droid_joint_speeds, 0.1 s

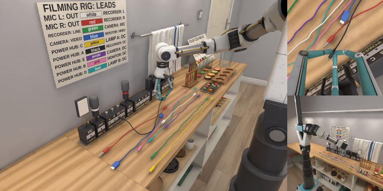R joints 46 48 -65 92 61 -81 20, 562 -328 50, 0 0 -100, 94 33 0, 4, tips 0 -16 198, 4 2 199, -4 2 199. Torso joints 465. Base. Camera 48 555 600, 52 -72 -46, -81 -59 0

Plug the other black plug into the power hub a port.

[0.00, 0.01, 0.00, 0.02, 0.00, -0.01, 0.01, 0.92, 0.000, 0.000, 0.000, 0.000, 0.000, 0.000, 0.000, 0.000, 0.000, 0.000, 0.000, 0.000, 0.00]
